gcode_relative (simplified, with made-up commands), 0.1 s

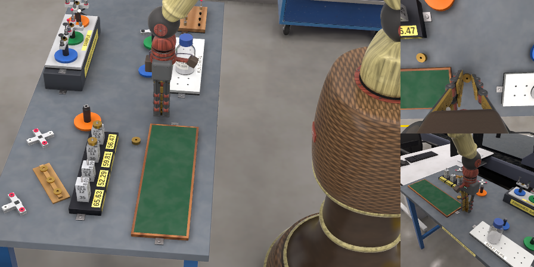R 624 -76 36, 1 1 -100, -3 -100 -1, 21. Camera 529 1379 1231, -1 -75 -66, -100 -3 4

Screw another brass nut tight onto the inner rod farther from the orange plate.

G91 G1 X7.3 Y12.3 Z9.9 A0.0 B-0.2 C5.7 S11.8
